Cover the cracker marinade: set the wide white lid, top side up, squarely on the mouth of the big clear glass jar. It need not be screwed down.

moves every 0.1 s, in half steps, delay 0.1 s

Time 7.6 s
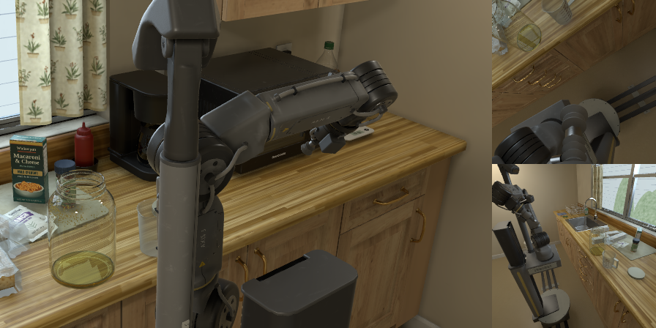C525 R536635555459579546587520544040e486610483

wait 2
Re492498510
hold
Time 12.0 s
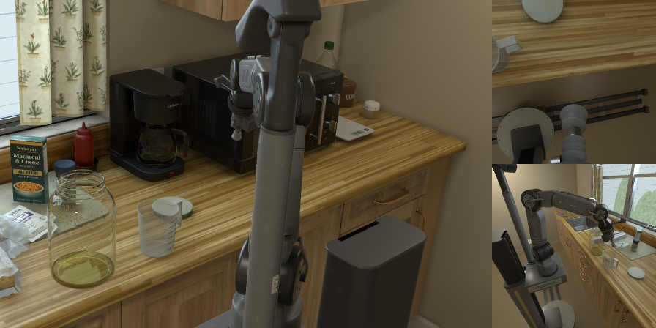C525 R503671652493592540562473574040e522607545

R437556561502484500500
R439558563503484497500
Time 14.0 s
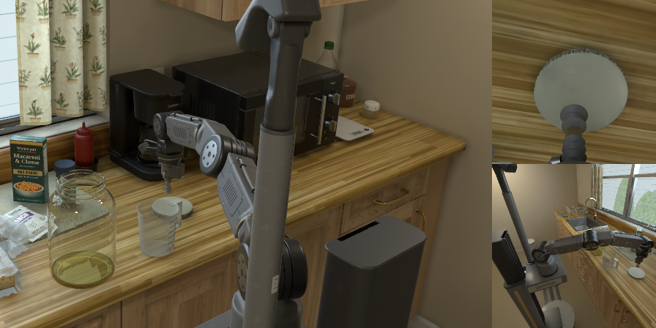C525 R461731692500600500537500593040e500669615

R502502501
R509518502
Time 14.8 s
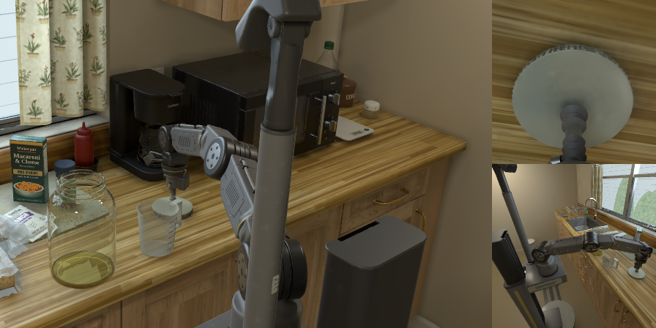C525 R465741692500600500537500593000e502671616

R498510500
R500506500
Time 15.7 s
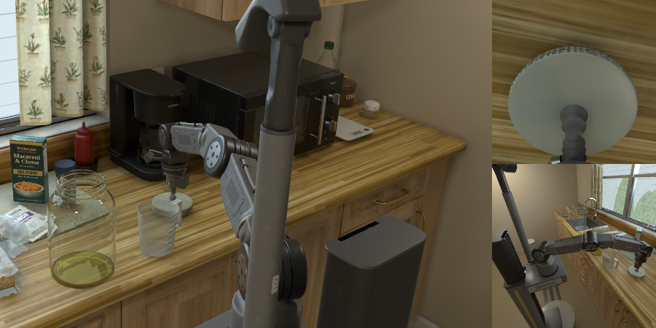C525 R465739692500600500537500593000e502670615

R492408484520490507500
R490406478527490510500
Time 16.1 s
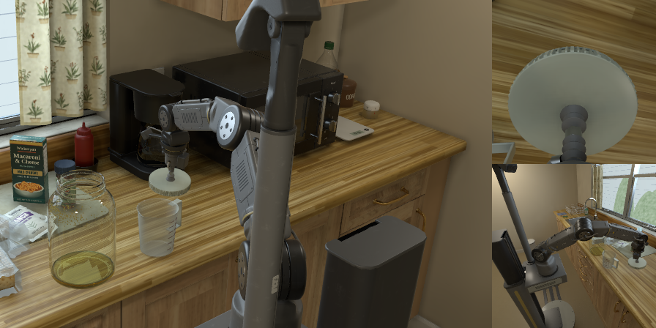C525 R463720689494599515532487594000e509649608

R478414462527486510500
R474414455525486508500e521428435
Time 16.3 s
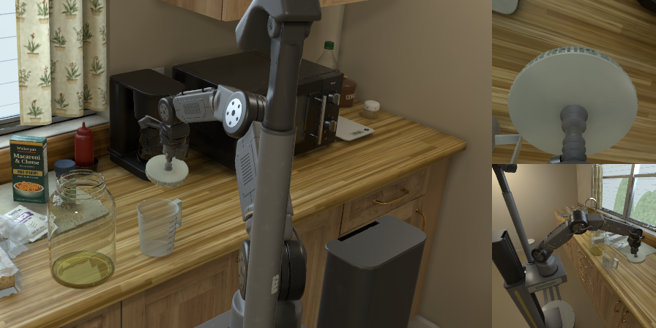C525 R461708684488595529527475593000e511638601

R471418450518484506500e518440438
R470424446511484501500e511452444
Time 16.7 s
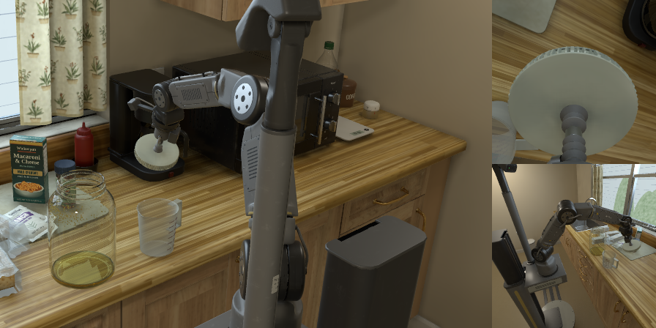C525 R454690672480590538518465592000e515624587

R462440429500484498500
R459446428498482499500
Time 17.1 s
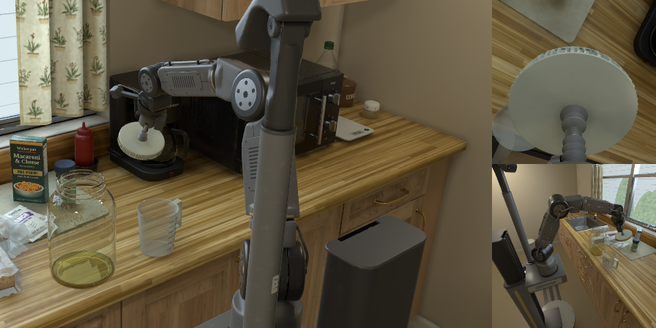C525 R446677657477591535505465593000e515617576

R454464417490484494500
R455472418483484488500e490498492
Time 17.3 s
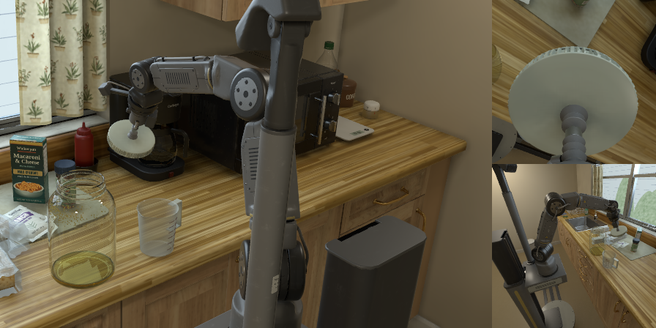C525 R441673647476591533499466594000e514615571

R453480419478486485500e485506506
R454486417475486482500e476510512
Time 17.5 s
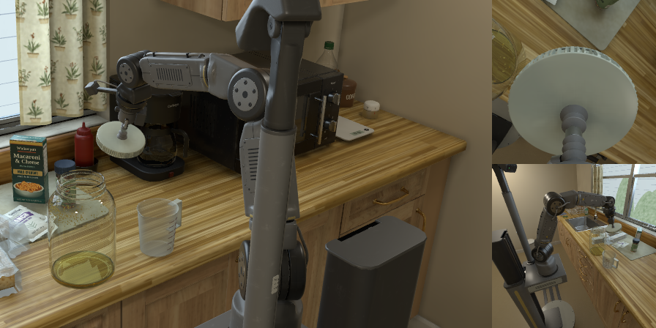C525 R436670638479595525491473596000e513614569

R452494413474486480500e467512516
R452502415476488479500e463516517
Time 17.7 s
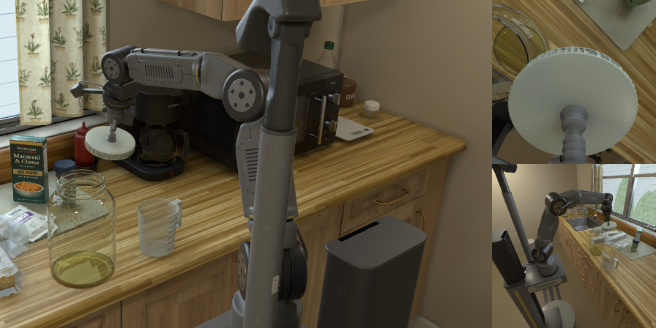C525 R431668628485598515485483597000e511615571

R456512422481492482500e465516515
R462518431486494485500e468514512
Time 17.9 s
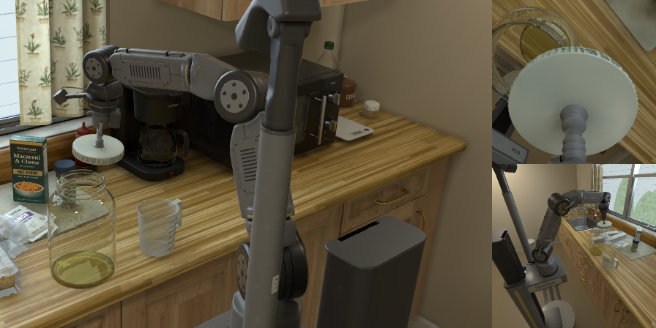C525 R426669619492600506480493598000e507617572

R470520448491496490500
R478522462494498493500
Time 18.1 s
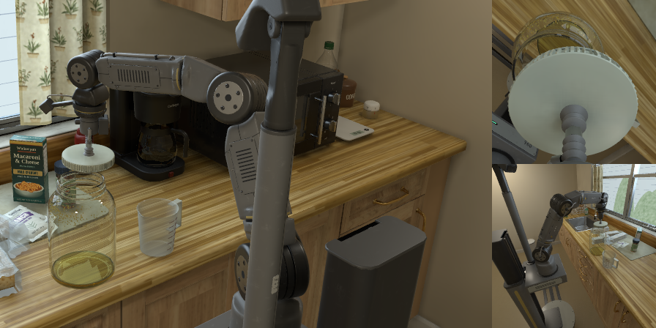C525 R422671612498600501477498597000e503618574

R488518476
R493512487
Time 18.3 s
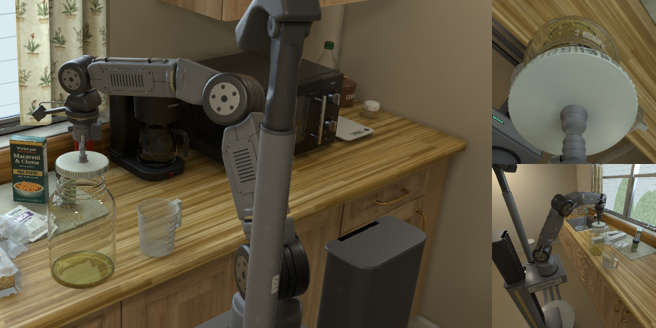C525 R420674608500600500477500597000e501619574

hold
R500502498
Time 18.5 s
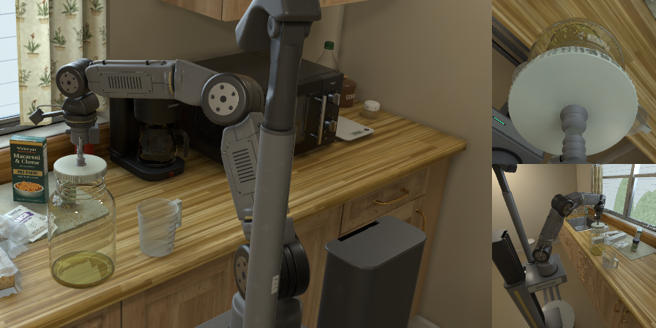C525 R420675607500600500477500597000e500619574

hold
hold
R501512504
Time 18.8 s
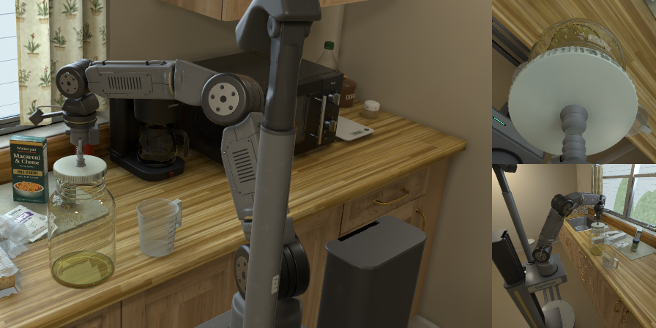C525 R420675607500600500477500597000e500619574

R502524508
R500528506
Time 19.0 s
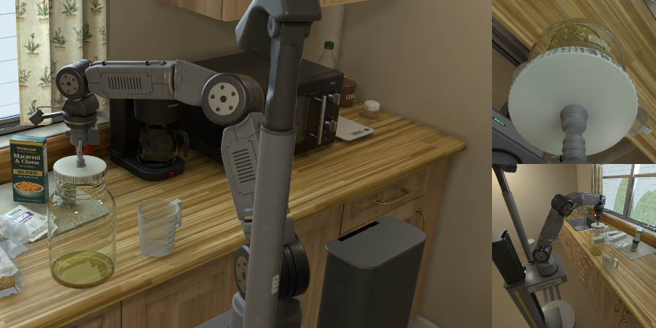C525 R420676607500600500477500597000e500619574

R500524502
R500518498
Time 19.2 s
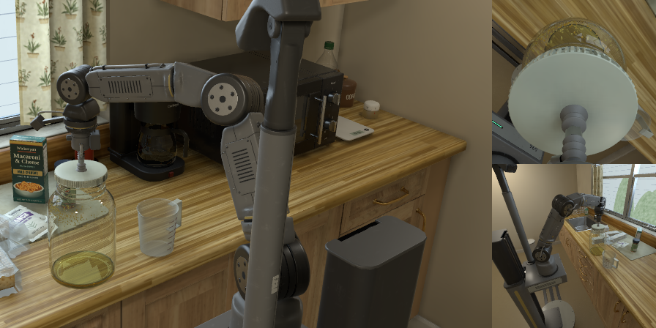C525 R420679608500600499477501597000e500620575

R500514500
R500510500
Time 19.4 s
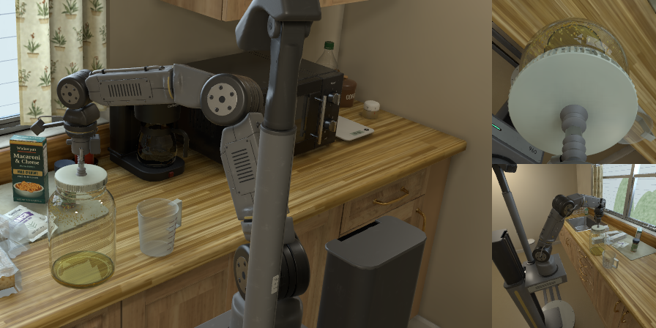C525 R420681608500600499477500597000e500620575

R500508500
hold
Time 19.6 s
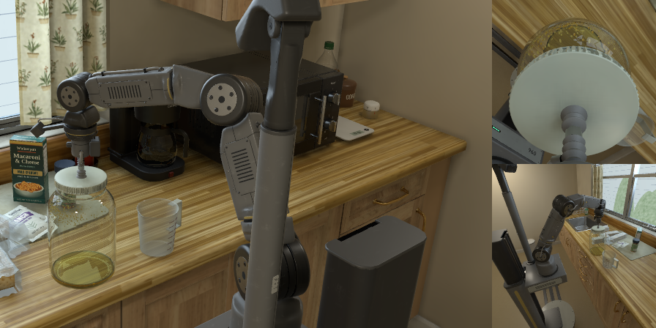C525 R420682608500600500477500597000e500620575

hold
R500504500500500500530
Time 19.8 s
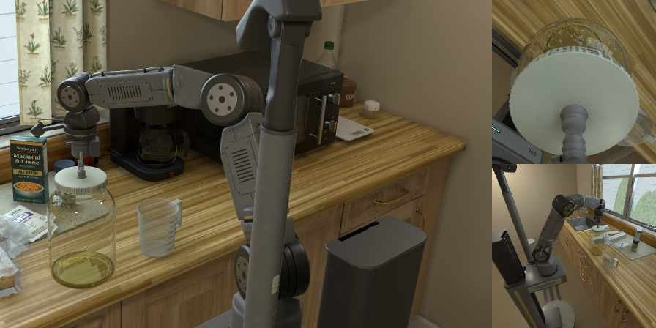C525 R420683608500600500477500597000e500620575

hold
hold
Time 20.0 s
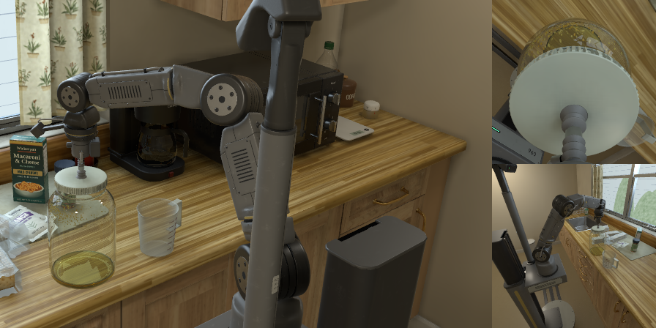C525 R420683608500600500477500597000e500620575

hold
hold
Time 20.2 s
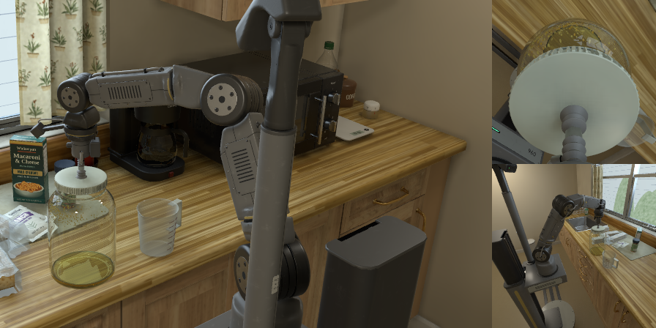C525 R420683608500600500477500597040e500620575

hold
R500492500
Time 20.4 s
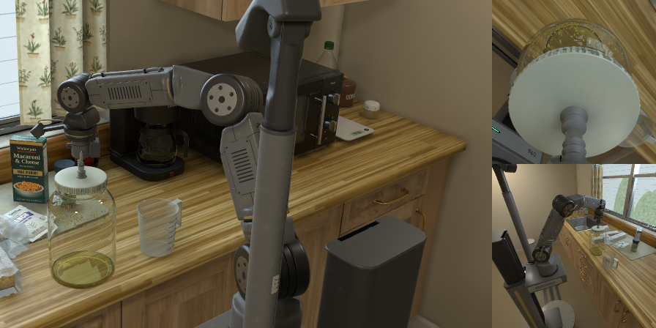C525 R420683608500600500477500597040e500620575

R500480500
R503464497505500505500
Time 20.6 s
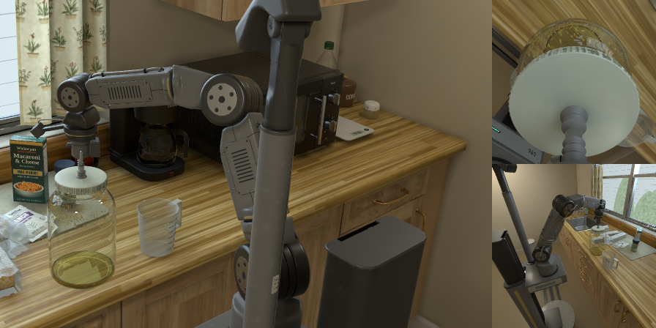C525 R420682608500600500477500597040e500620575

R507448494510500514500
R514442490513500519500
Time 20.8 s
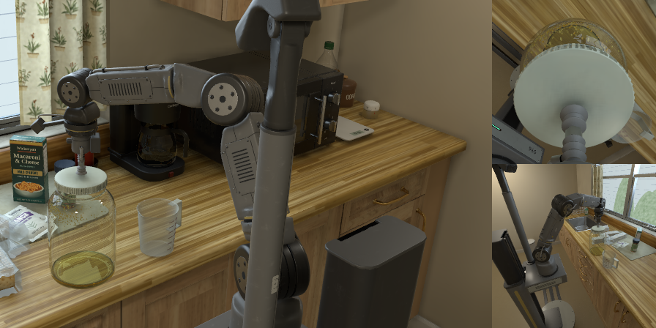C525 R420679608498600501477498597040e501619573

R519446487516500523500
R523450484519500526500
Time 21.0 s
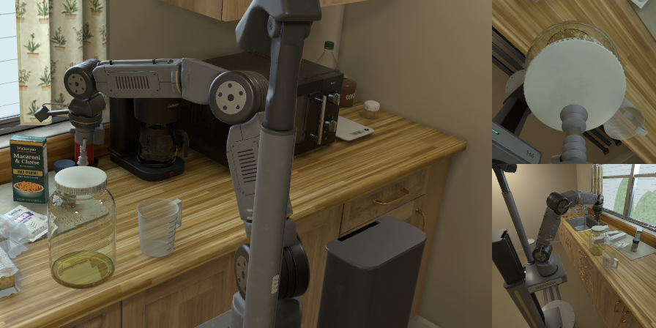C525 R421674607493600505477494597040e505615568

R528456481518500524500
R530464480513500519500
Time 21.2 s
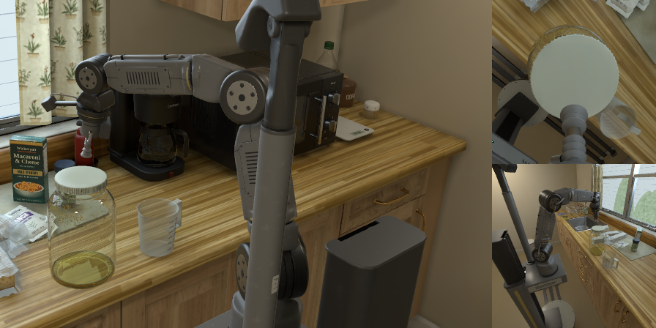C525 R424667605481597513479483596040e511611558

R528472481510500514500
R521482486506500509500
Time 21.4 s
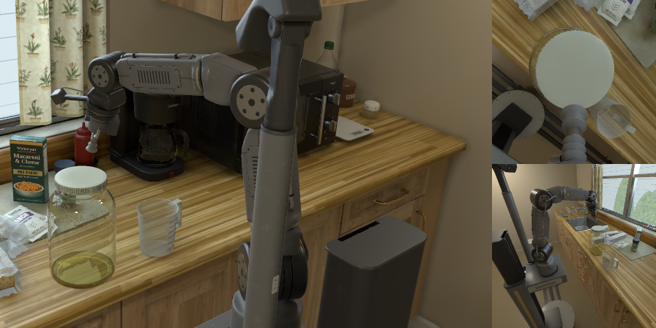C525 R427663603475595517480477595040e515608548

R509492494
R502500500500500502500
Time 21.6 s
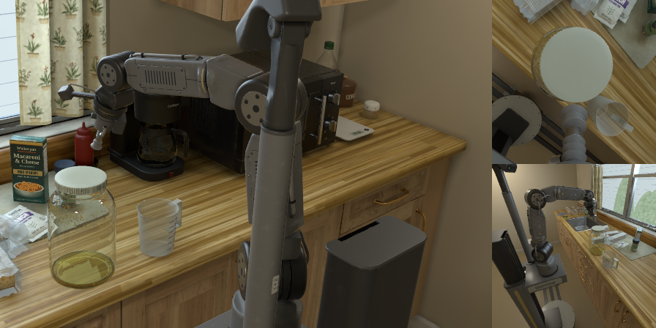C525 R430660601470593521481473594040e516607541

hold
hold
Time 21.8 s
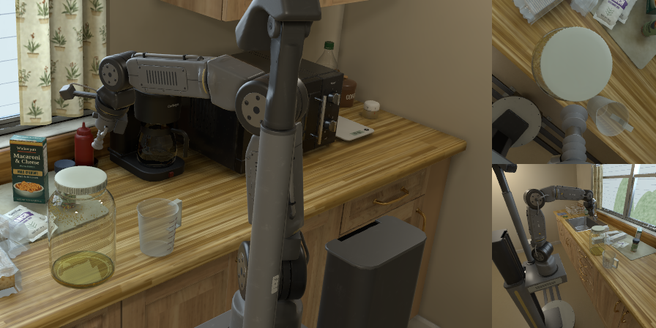C525 R430660601469593521481472594040e517607540

hold
R499500502
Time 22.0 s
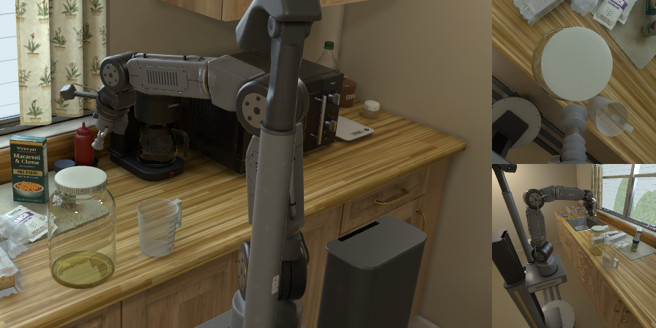C525 R430660601469593521481472594040e517607540

hold
hold
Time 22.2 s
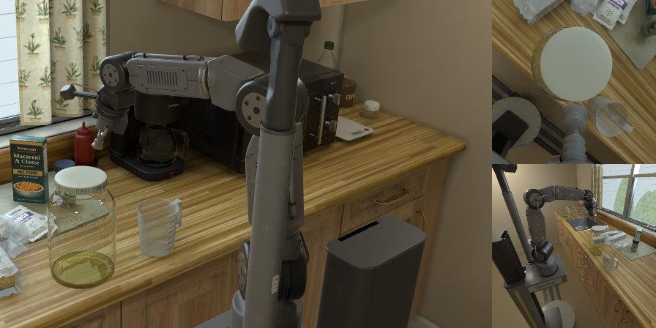C525 R430660601469593521481472594040e517607540

hold
hold
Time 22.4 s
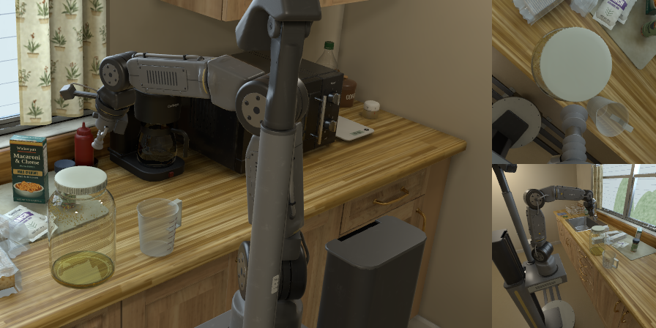C525 R430660601469593521481472594040e517607540

hold
hold
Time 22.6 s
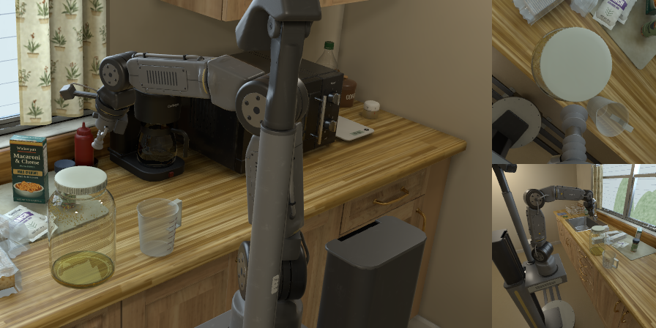C525 R430660601469593521481472594040e517607540

hold
hold
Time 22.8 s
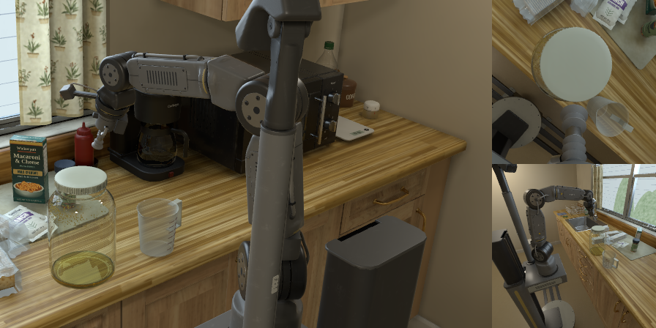C525 R430660601469593521481472594040e517607540

hold
hold
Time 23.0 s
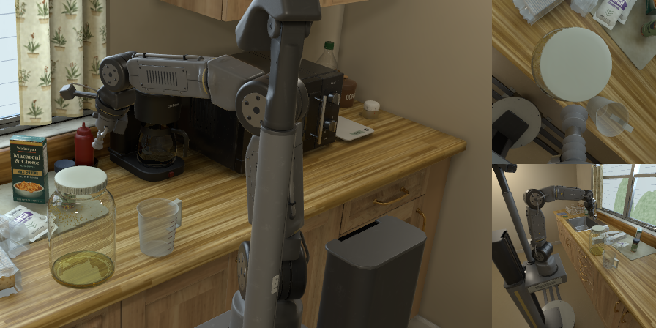C525 R430660601469593521481472594040e517607540

done
